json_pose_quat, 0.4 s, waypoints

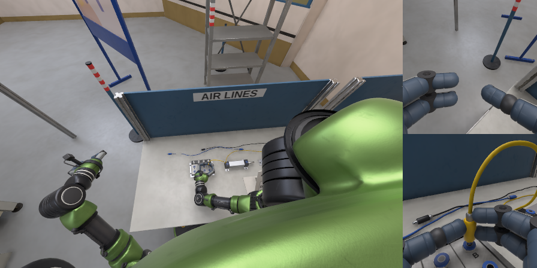R 375 -228 74, 57 -82 -5, -81 -57 12, 6, tips 0 -12 127, 12 11 129, -12 11 131. L 506 310 400, 75 34 -57, 42 -91 0, 24, tips 0 21 129, 12 -20 130, -12 -20 130. Base. Camera 95 -30 949, 49 -24 -84, -44 -90 0
{"right": {"position": [0.375, -0.228, 0.074], "rotation": [0.355, 0.661, -0.298, 0.590], "gripper": 0.006, "thumb": [0.000, -0.012, 0.127], "index": [0.012, 0.011, 0.129], "middle": [-0.012, 0.011, 0.131]}, "left": {"position": [0.506, 0.310, 0.400], "rotation": [0.098, -0.865, -0.192, -0.452], "gripper": 0.024, "thumb": [0.000, 0.021, 0.129], "index": [0.012, -0.020, 0.130], "middle": [-0.012, -0.020, 0.130]}, "base": [0.000, 0.000, 0.000]}

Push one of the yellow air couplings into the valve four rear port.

{"right": {"position": [0.374, -0.227, 0.062], "rotation": [0.355, 0.662, -0.299, 0.589], "gripper": 0.000, "thumb": [0.000, -0.001, 0.119], "index": [0.012, 0.002, 0.124], "middle": [-0.012, -0.002, 0.124]}, "left": {"position": [0.506, 0.310, 0.401]}}
